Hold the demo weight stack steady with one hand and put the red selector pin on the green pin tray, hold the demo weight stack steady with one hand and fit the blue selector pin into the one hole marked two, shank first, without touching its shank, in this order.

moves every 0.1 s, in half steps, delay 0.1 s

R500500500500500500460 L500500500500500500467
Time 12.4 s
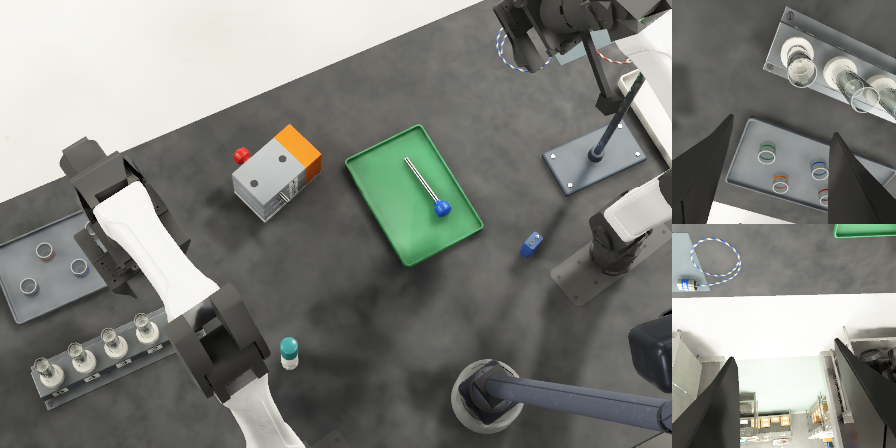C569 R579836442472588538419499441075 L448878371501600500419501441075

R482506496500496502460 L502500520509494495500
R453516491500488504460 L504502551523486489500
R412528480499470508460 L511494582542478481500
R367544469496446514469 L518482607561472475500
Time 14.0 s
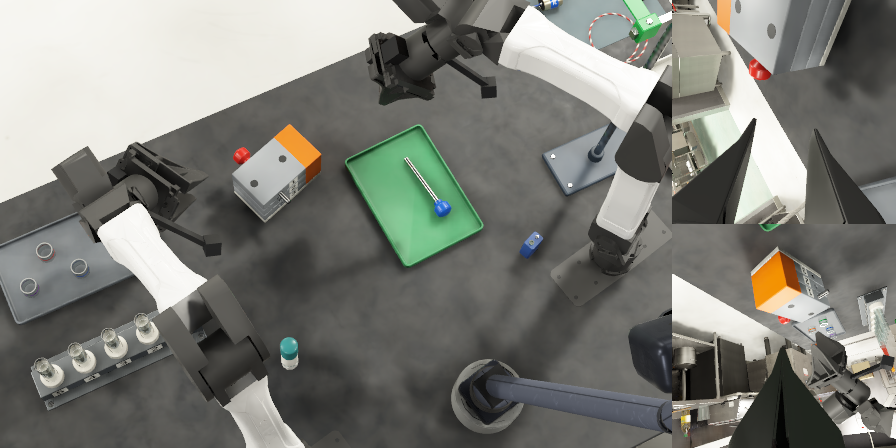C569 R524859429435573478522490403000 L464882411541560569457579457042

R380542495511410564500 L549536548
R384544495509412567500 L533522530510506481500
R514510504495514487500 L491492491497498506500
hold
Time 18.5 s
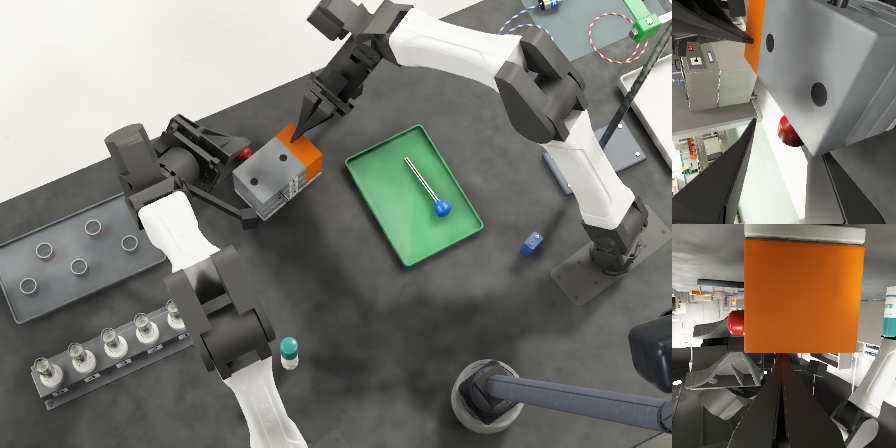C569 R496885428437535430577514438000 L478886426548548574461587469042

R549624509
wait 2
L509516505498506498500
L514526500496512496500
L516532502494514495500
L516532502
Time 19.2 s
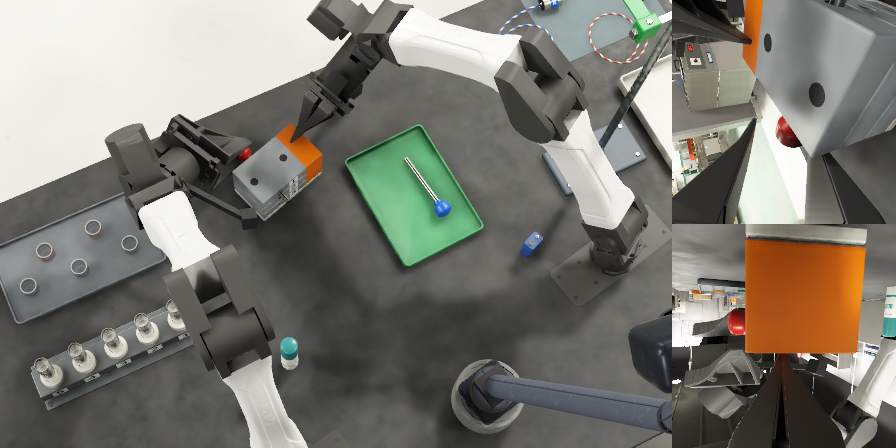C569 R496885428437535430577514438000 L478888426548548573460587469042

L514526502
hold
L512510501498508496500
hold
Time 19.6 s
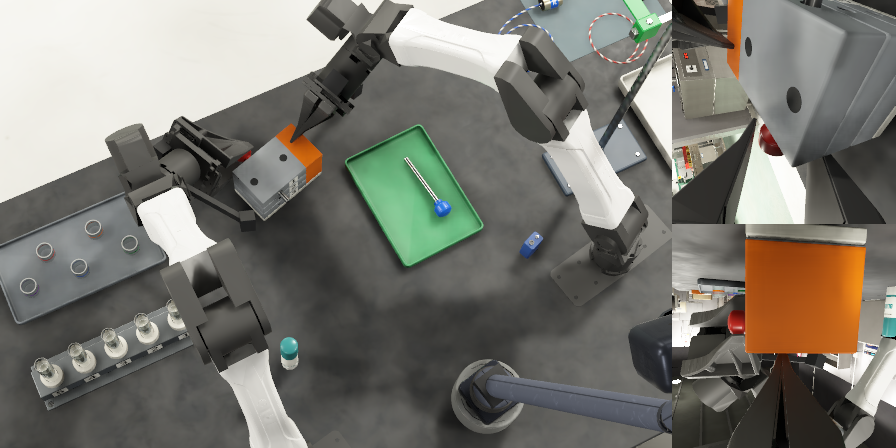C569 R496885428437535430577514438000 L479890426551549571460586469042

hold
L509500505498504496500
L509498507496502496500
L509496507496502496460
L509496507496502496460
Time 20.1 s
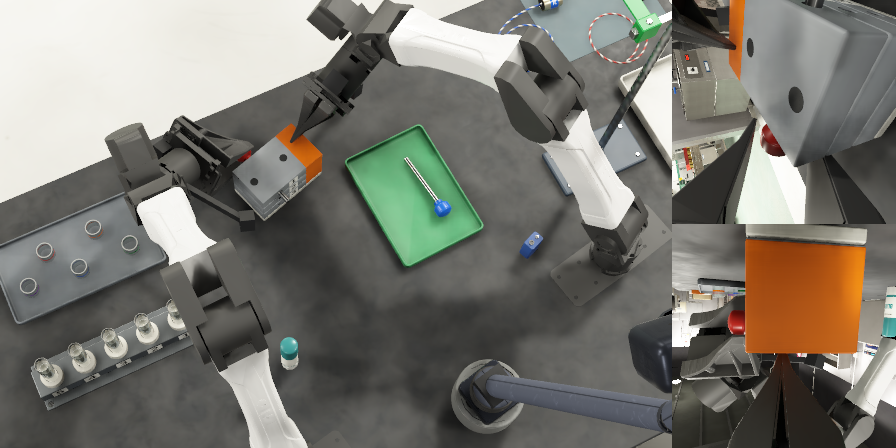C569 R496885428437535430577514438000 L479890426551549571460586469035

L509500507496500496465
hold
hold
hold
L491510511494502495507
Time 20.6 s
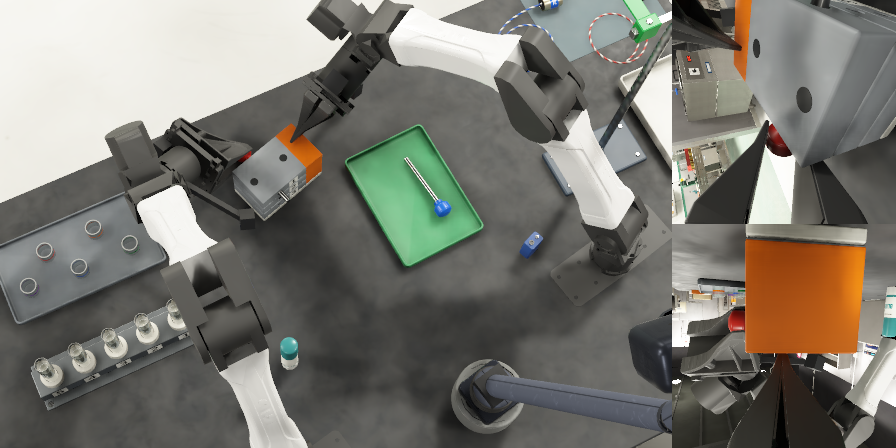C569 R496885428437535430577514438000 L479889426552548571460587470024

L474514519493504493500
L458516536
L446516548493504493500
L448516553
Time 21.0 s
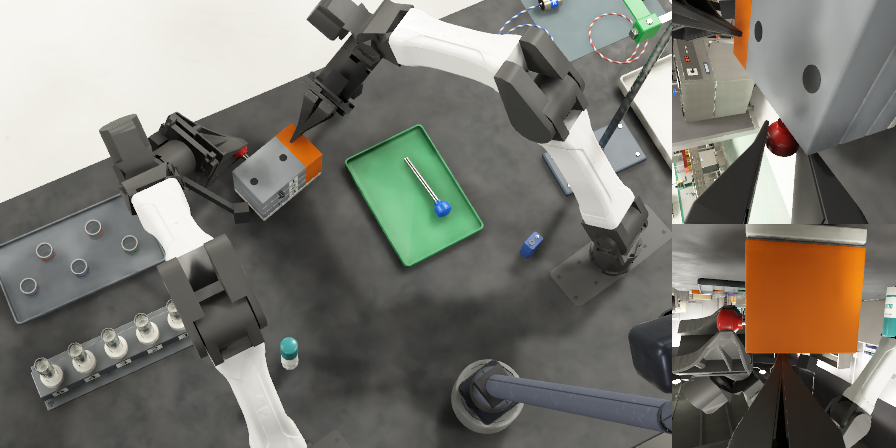C569 R496885428437535430577514438000 L475890430552549570461587469024

L448518551
L450520551491502493500
L450518551
L450516553495502493500
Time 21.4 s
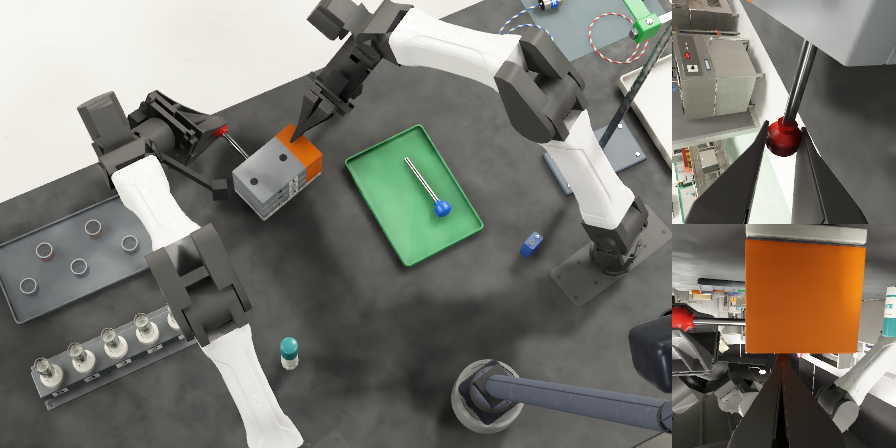C569 R496885428437535430577514438000 L467890439552549570461587469024

L454514551498502496500
L466514534498502496500
hold
L494514499495502493500
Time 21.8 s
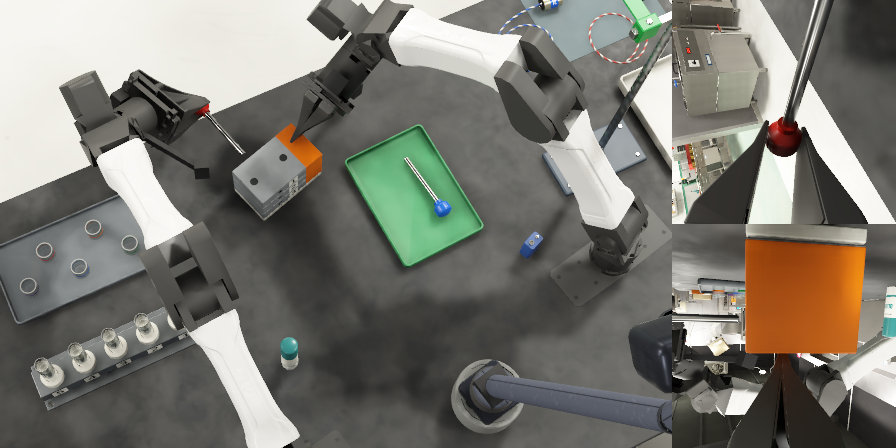C569 R496885428437535430577514438000 L461891447551548571460587470024

hold
hold
hold
L492456485502502498500
L487414470506504503500
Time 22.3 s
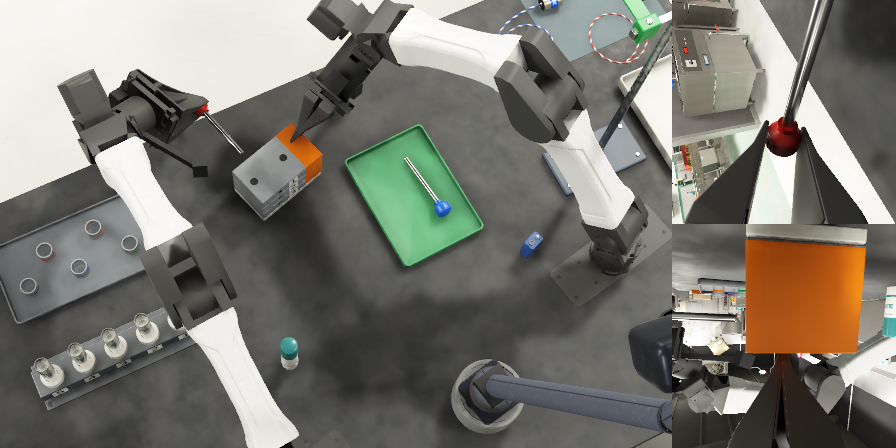C569 R496885428437535430577514438000 L461891446552549570460586469024

L493392451505508507500
L505376432507516513500
L531354419511526525500
L560344408518540538500
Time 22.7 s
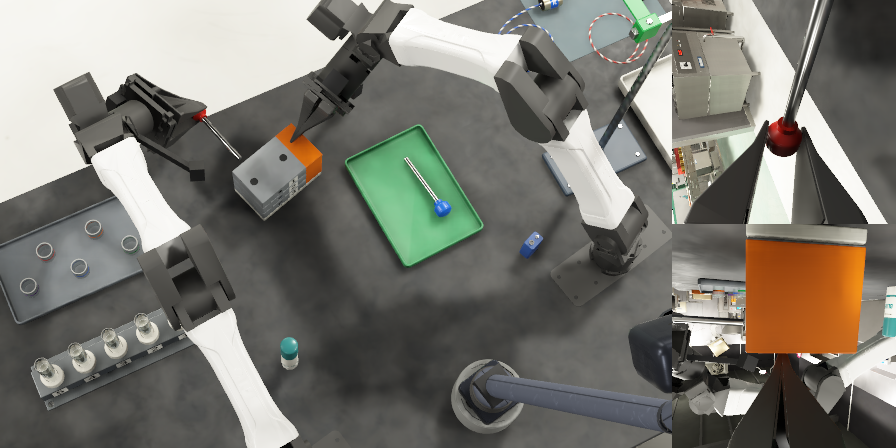C569 R496885428437535430577514438000 L460887442552551568459585468024

L587356401521552549500
L604384397520560555500
L616418400520566559500
L619448407517568560500
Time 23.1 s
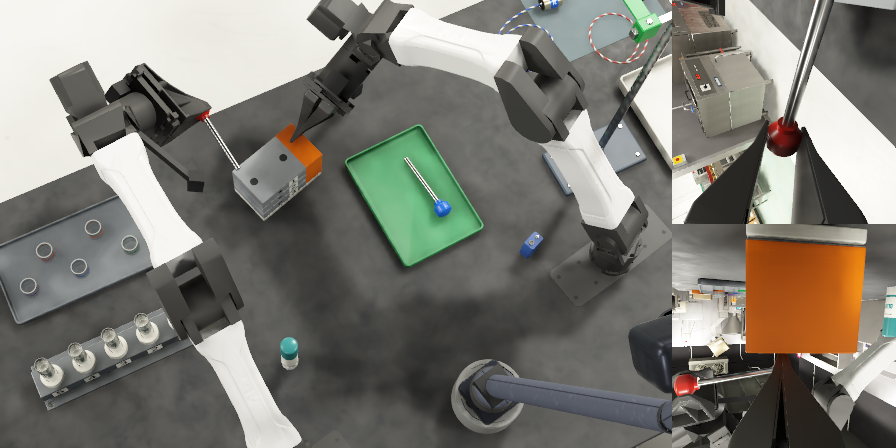C569 R496885428437535430577514438000 L468866432554554564439578486024

L610472412520570559500
L598486416520570559500
L587494423524570557500
L580500430526572555500
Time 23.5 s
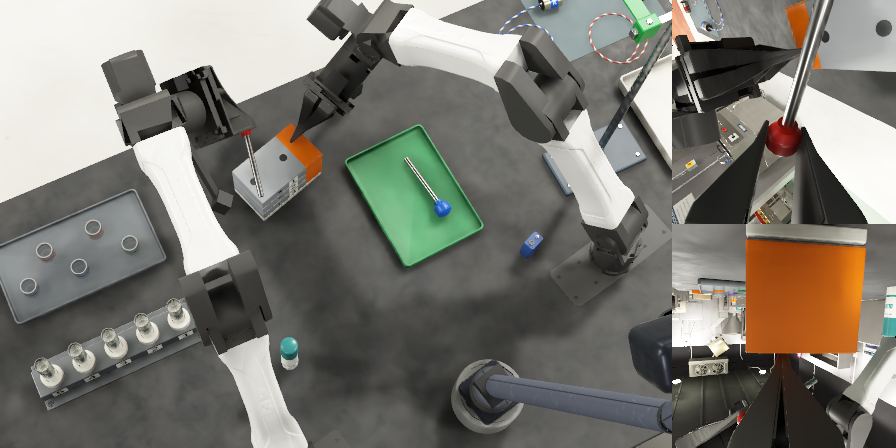C569 R496885428437535430577514438000 L484862422558562552423562512024

L580502434526572553500
L579506440529574551500
L575508444529576551500
L572512448529576549500
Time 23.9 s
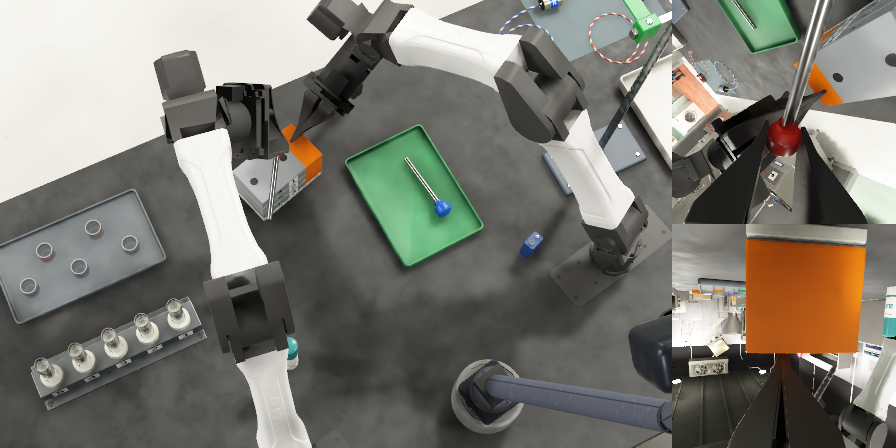C569 R496885428437535430577514438000 L496863415559569541420544541024

L570512451529578547500
L567514455529578545500
L563516457529578543500
L561518460530580542500
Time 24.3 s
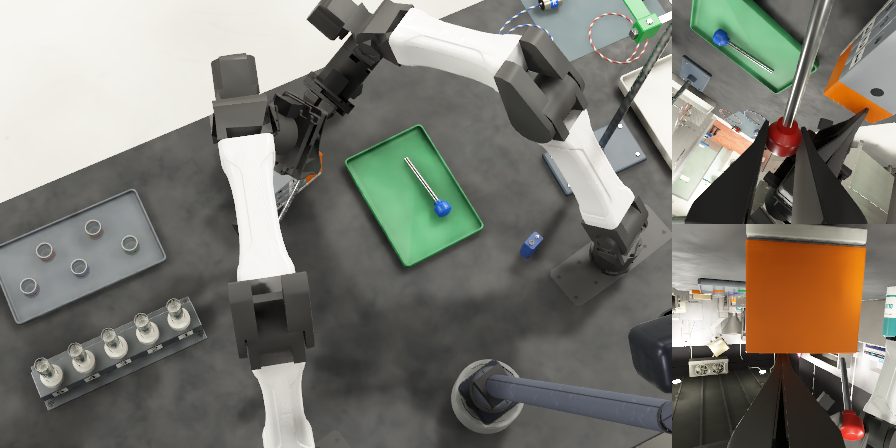C569 R496885428437535430577514438000 L507866410558576530432524569024

L560522464532580540500
L557524472534582538500
L559524480536582536500
L560524488538584534500
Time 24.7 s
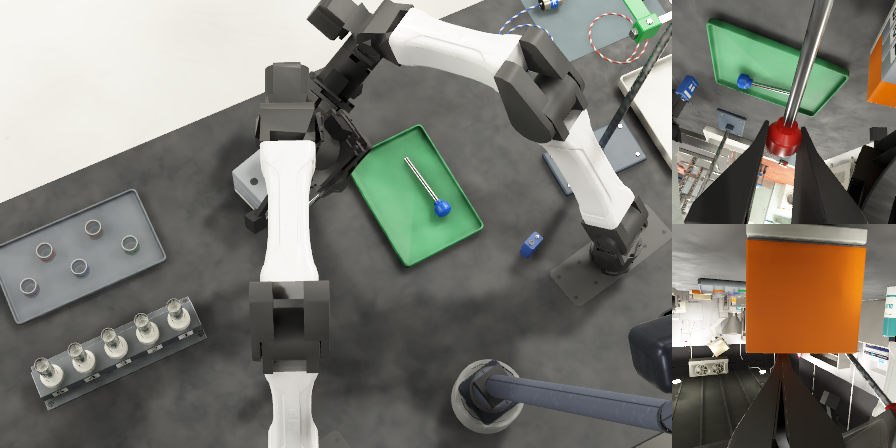C569 R496885428437535430577514438000 L516870405554582519457509590024

L557524496539584532500
L557526496539586530500
L553538494533586528500
L551552490529588527500
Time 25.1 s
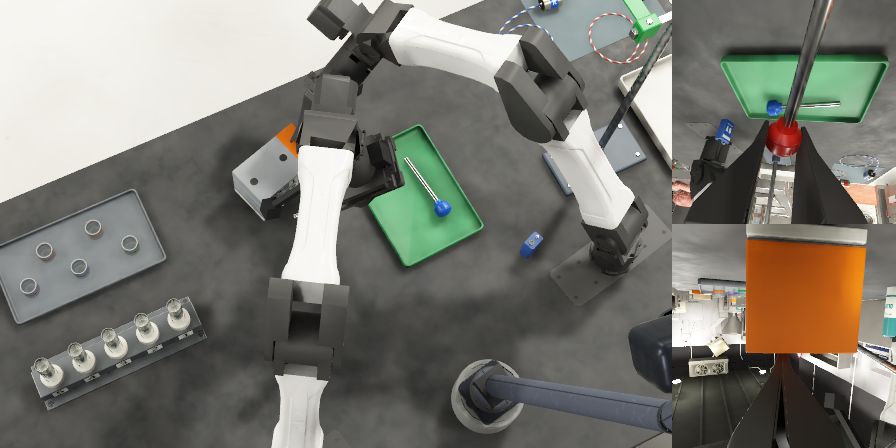C569 R496885428437535430577514438000 L525876402549586510490495599024

L553562490525588527500
L555568490523588527500
L557572492521588525500
L559578492520588522500
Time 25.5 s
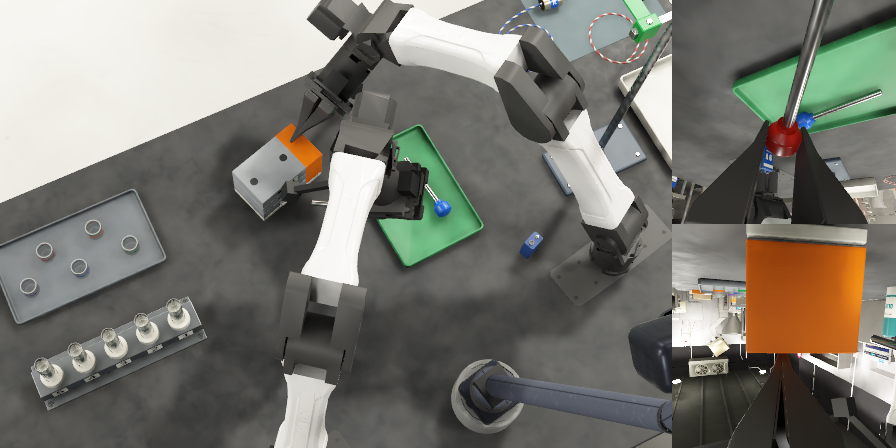C569 R496885428437535430577514438000 L533882400543590501526486596024

L557582492516584522500
L553582490512576519500
L545570491508562515500
L537558492507546513500
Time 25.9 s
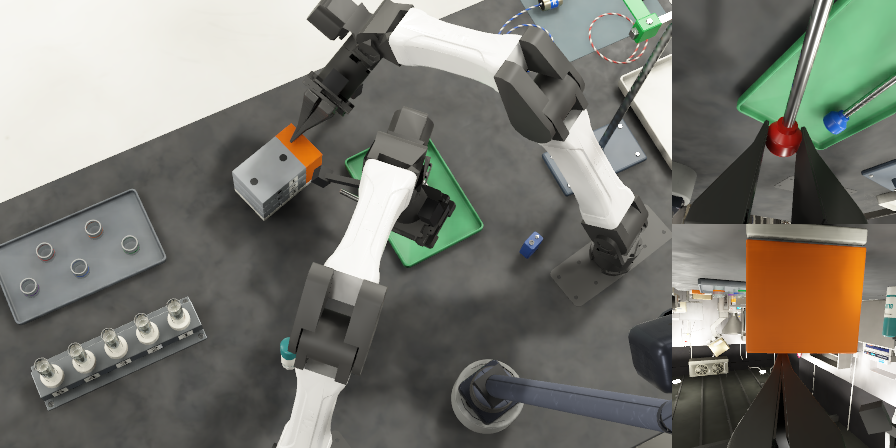C569 R496885428437535430577514438000 L541890398535594494557484580024

L525544495
hold
hold
hold
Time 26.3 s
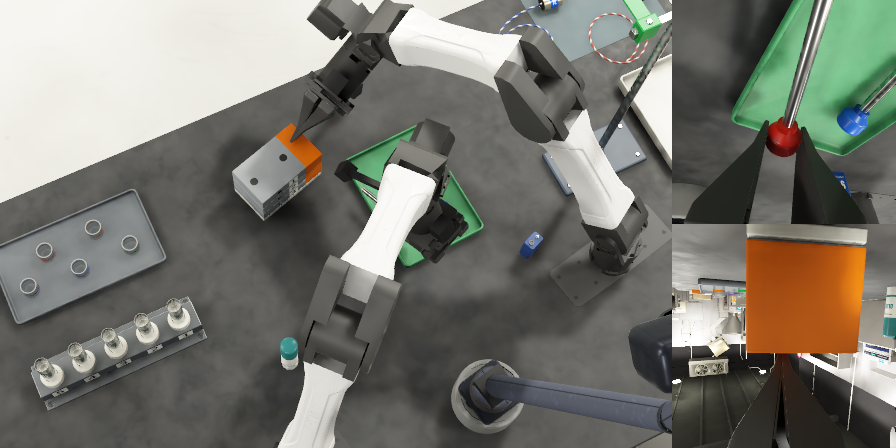C569 R496885428437535430577514438000 L545894397531595491569484571024

hold
hold
L515532506502502498500
L527542513505500494500
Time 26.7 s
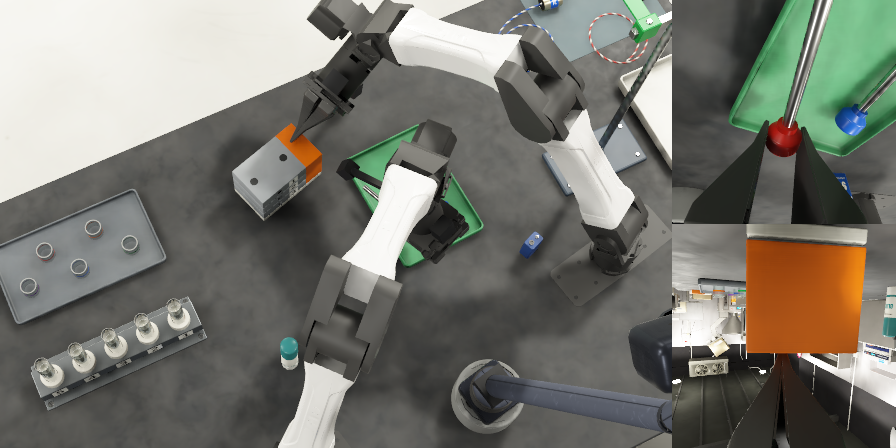C569 R496885428437535430577514438000 L545894397530595492569484570024

L531552511505500492500
L527558507
L522556498500498496500
L515548494496498498500
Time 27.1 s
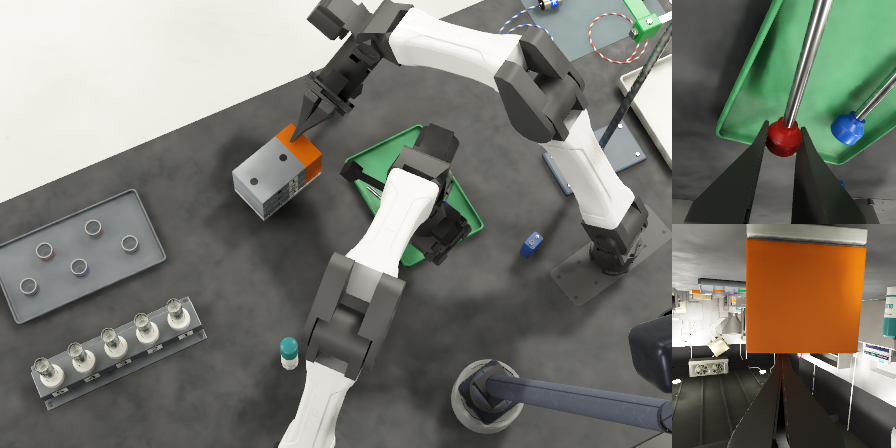C569 R496885428437535430577514438000 L547899398532595494569481570024

L511538493
L511528495496500498514
hold
hold
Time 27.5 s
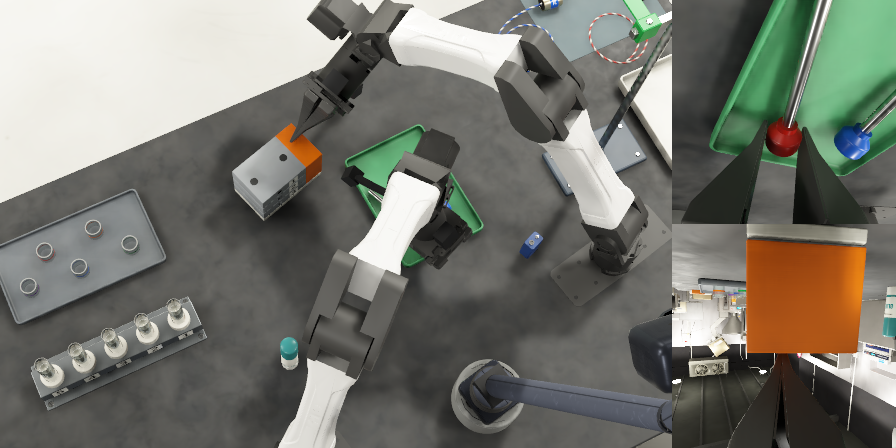C569 R496885428437535430577514438000 L548901399533594495568479570038

hold
L503522488494500501500
hold
L501516488
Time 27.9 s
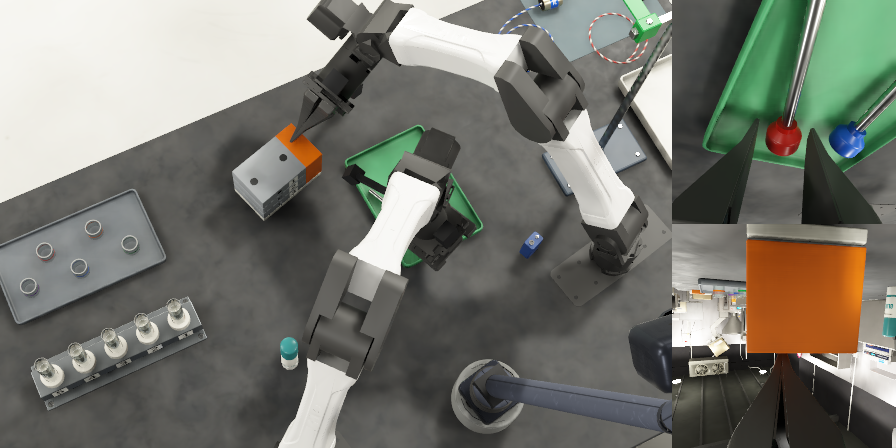C569 R496885428437535430577514438000 L548901399533594495568479570038

L493478491498502500500
L484436496500502498500
L487410505505504494500
L496394516509504487500
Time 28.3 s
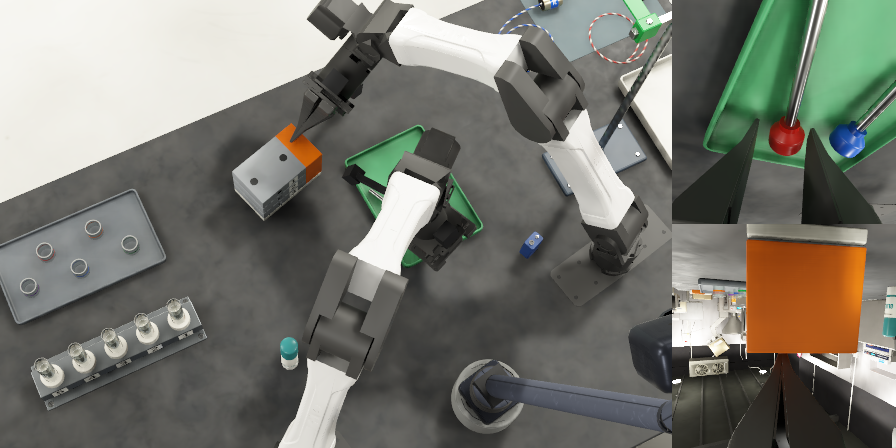C569 R496885428437535430577514438000 L547900398532594494569481570038

L520398538523506474500
L538418555532508463500
L548450554532510461500
L553474552530510461500
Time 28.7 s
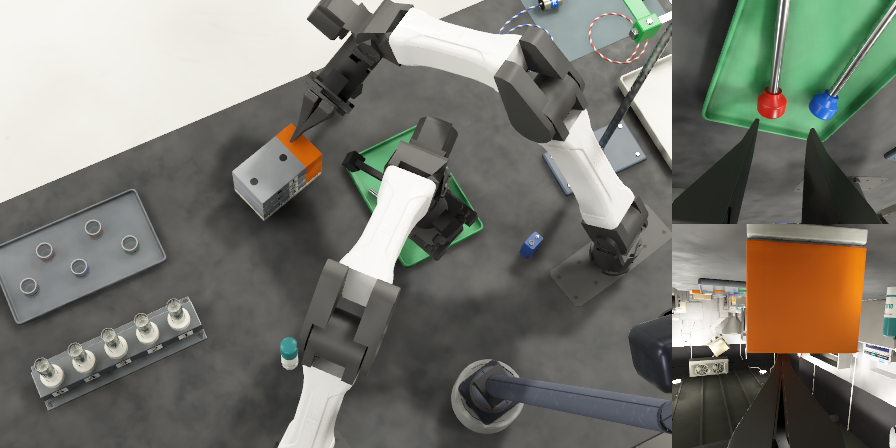C569 R496885428437535430577514438000 L549889403541591501568469567038

L544490539524510466500
L529496525
L520490518
hold
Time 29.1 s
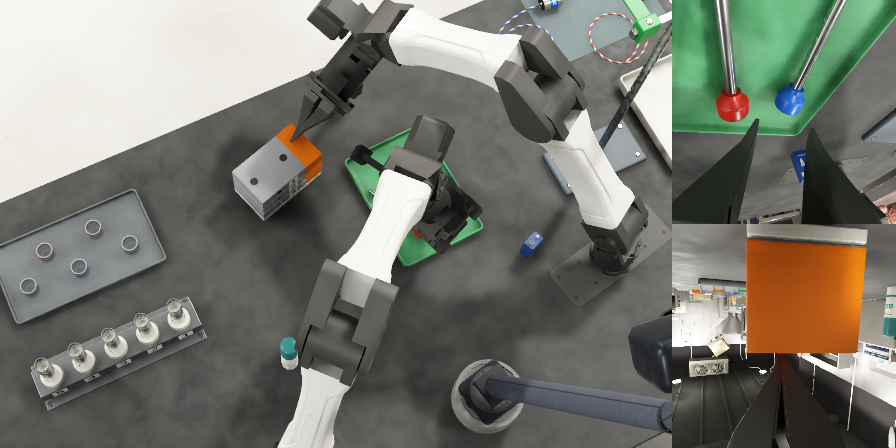C569 R496885428437535430577514438000 L553891406550586505566458562038

hold
hold
hold
hold
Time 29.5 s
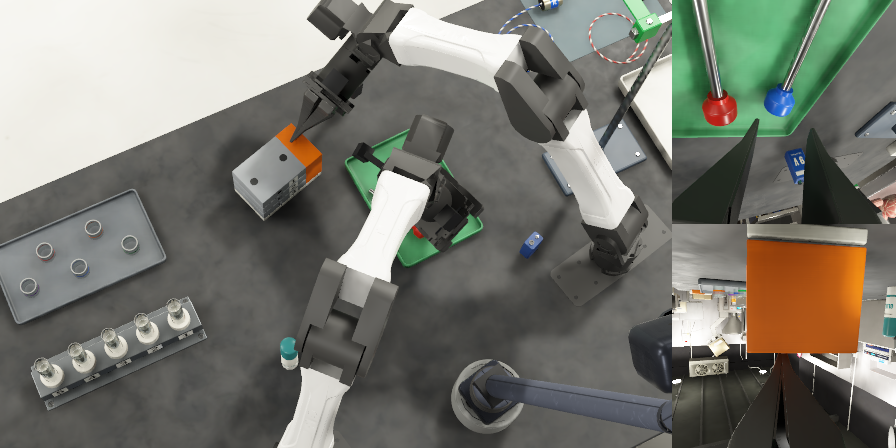C569 R496885428437535430577514438000 L554890407552585507565455561038

L500510498496500504500
L502532496487498511500
L504546498482498514500
L506556501480496518500
L506558505482496518500
L506550497484498518500
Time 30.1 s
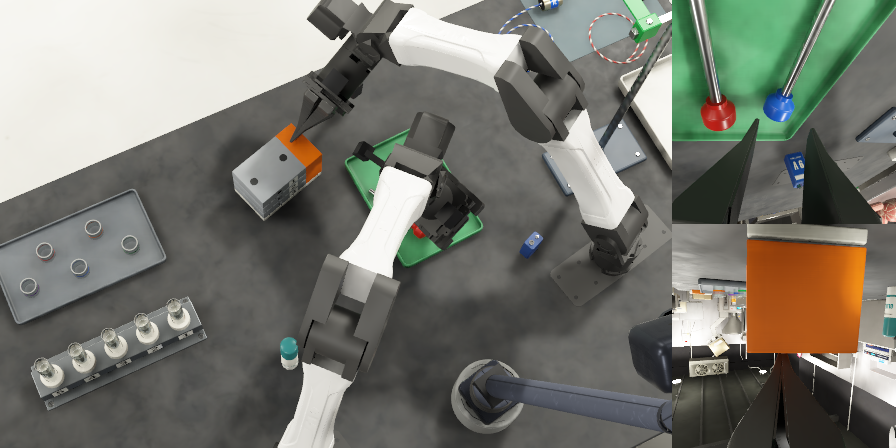C569 R496885428437535430577514438000 L555894408549587503566460563038

L509540495486500517500
L510530497490500515500
L512524501492500513500
L510524501
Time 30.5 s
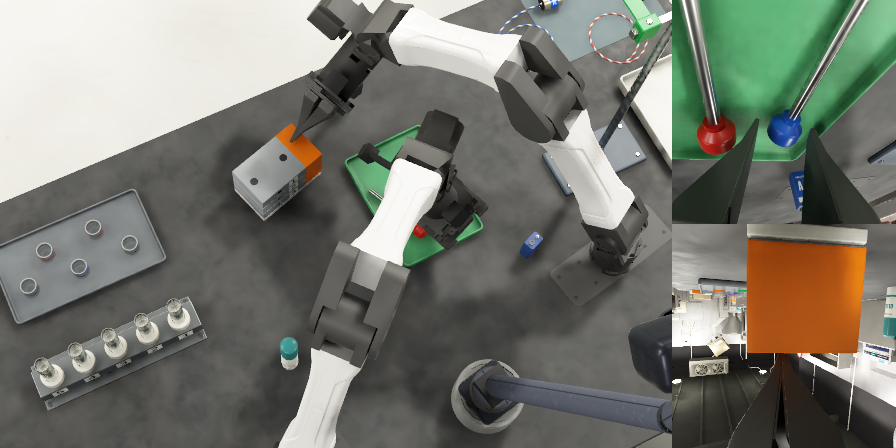C569 R496885428437535430577514438000 L557898408544590499568467565038

L508522501
hold
hold
hold
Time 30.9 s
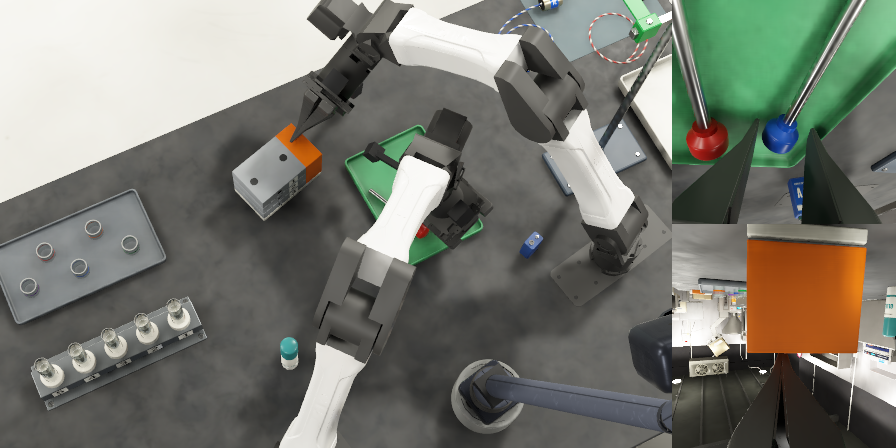C569 R496885428437535430577514438000 L558900408542591498569469565038

L502516496
L505520492500500504462
hold
L505522492
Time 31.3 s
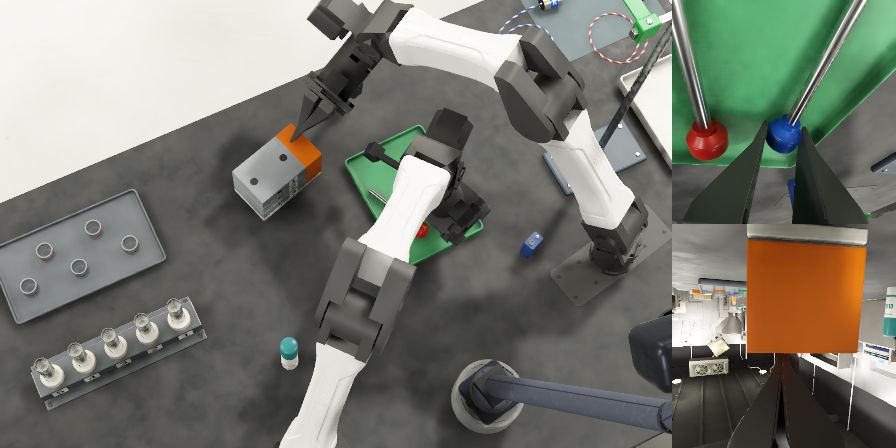C569 R496885428437535430577514438000 L558900408542591498569470565024

L505522492500500502500
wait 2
L504486500507502489500
L504456502513500475500
L493438493511490471500
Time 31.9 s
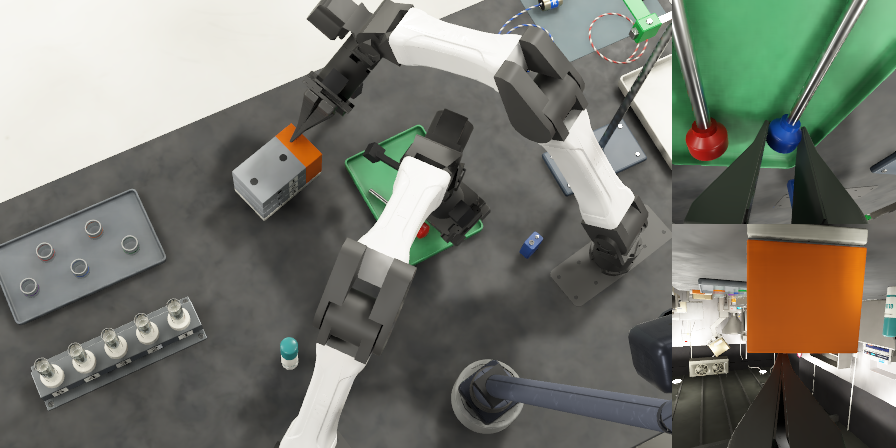C569 R496885429437535430577514438000 L557900408543590500569468565024

L482424478502476468500
L470408464489456471500
L456400457477436473500
L449402456469426474500
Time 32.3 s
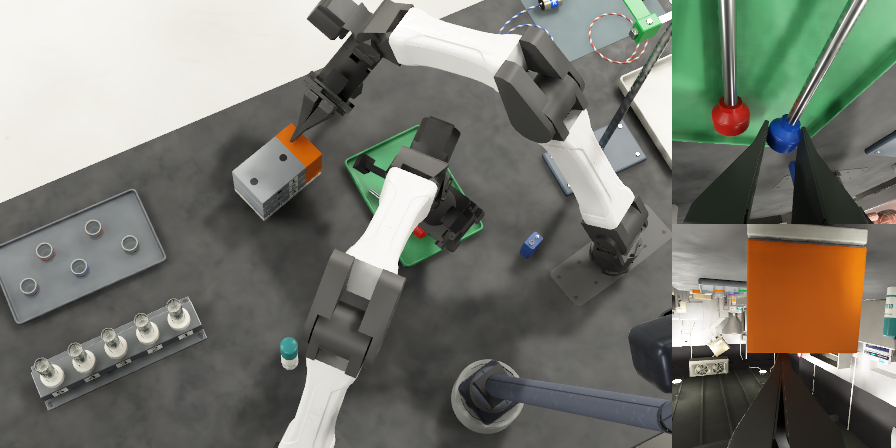C569 R496885429437535430577514438000 L554892404551586503557463573024

L440414457463420474500
L434428459456418475500
L428438462455418473500
L425446466455418473500
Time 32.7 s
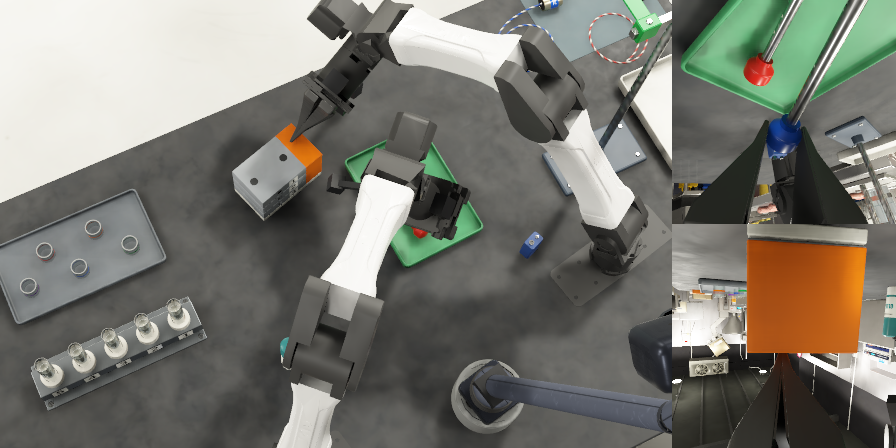C569 R496885429437535430577514438000 L546882401557581510527469591024

L425452470455420471500
L422456473455420469500
L422460475455422467500
L422464479456422465500
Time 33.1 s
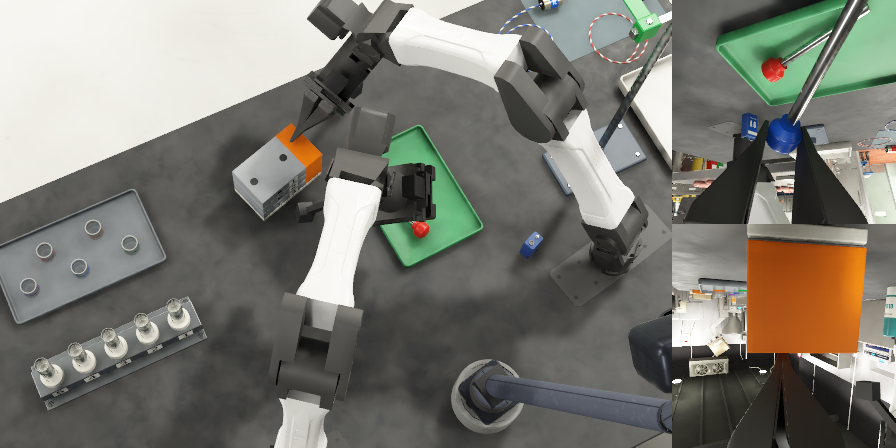C569 R496885429437535430577514438000 L535877400561577517492484598024

L419466483456424465500
L418470493456426463500
L417472503458426461500
L413472508458428459500
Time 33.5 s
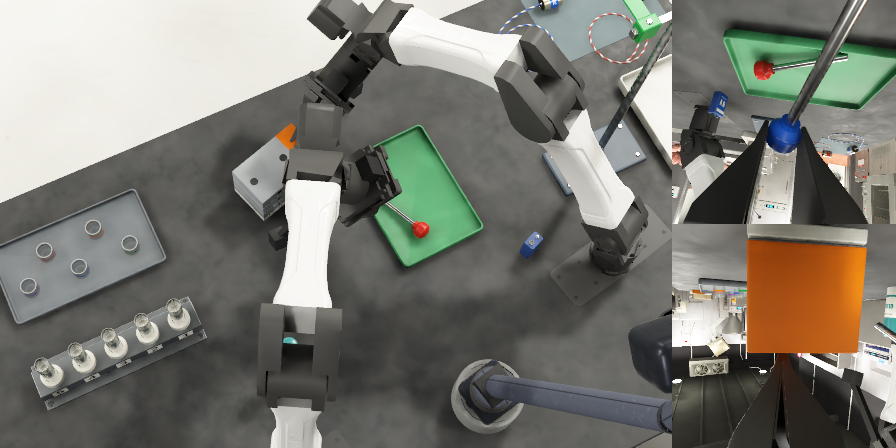C569 R496885429437535430577514438000 L522875400564573525460504591024

L408472514458428457500
L405474518459428455500
L405480522459430453500
L405490522457430451500
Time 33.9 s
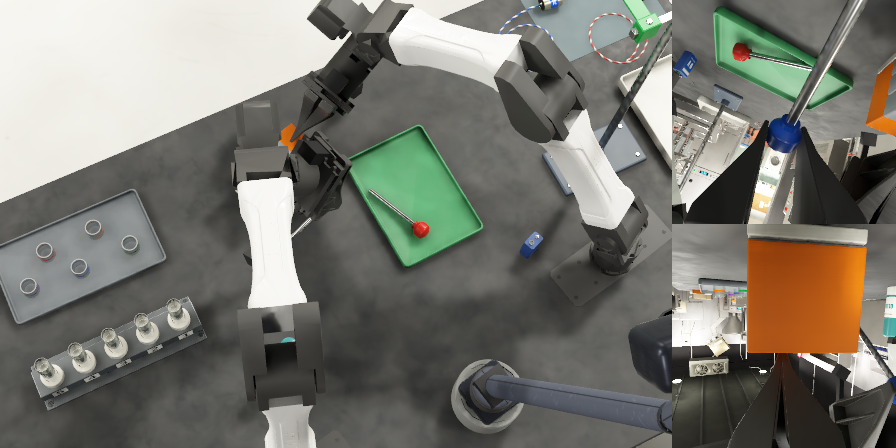C569 R496885429437535430577514438000 L508872402565568536435524572024

L403496521455432449500
L401498525456432447500
L394496531458432445500
L391500536458432443500
